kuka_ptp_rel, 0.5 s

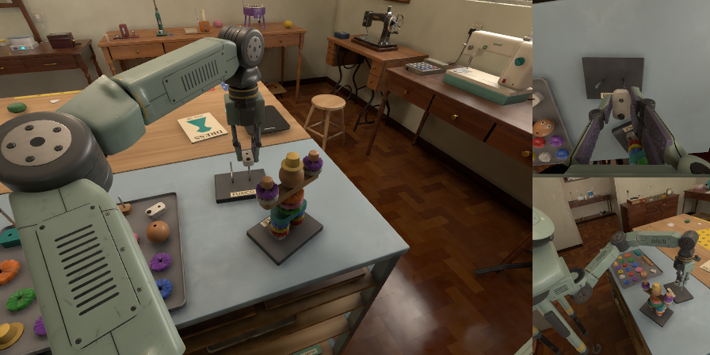R joints -17 113 86 81 67 98 -50, 722 -252 974, -1 0 -100, -29 -96 0, 27. Torso joints 599. Base. Camera 230 -40 1338, 67 -37 -64, -48 -88 0

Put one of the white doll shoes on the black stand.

PTP_REL {A1 0.70, A2 -1.11, A3 1.39, A4 0.18, A5 1.64, A6 -1.63, A7 -0.12}
GRIP(17.5)
